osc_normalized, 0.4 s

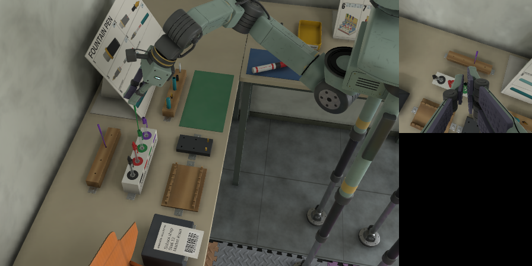R 729 312 1060, 48 29 -83, 52 -85 0, 5. Camera 273 958 1865, 24 -58 -78, -93 -38 0

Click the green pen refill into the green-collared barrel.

[0.001, 0.000, -0.388, 0.000, 0.000, 0.000, 0.88]
